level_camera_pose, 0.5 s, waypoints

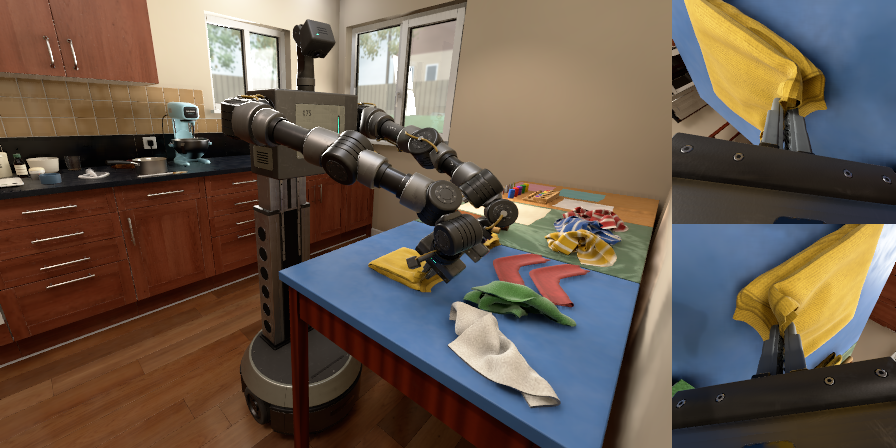R 251 390 744, -3 77 64, -59 -53 61, 4. L 298 390 789, -64 77 5, 59 53 -61, 4. Base. Camera 1266, 1 33 94, 100 -2 0
R563598436497577564441447561004 L575597447436577505559553439004 B500500500

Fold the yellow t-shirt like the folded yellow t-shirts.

R563598436497577564441447561020 L575598447436577505559553439020
